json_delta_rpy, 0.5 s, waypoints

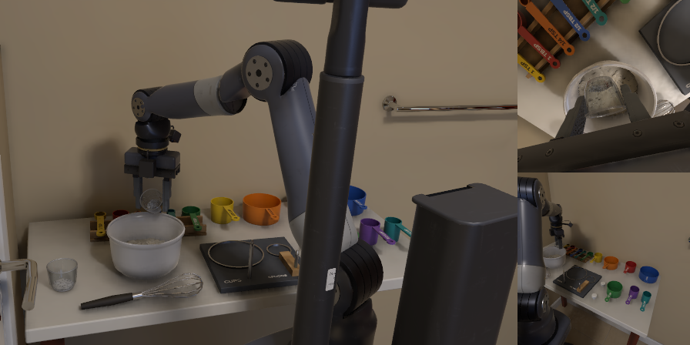R 516 163 974, -1 0 -100, -62 -78 1, 50. Base. Camera -577 593 1491, 79 -51 -35, -52 -85 7

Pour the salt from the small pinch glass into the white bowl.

{"arm": {"position": {"x": -3.2, "y": 0.6, "z": -1.5}, "rotation": {"roll": -17.4, "pitch": -20.2, "yaw": 3.0}, "grip": 0.35}}
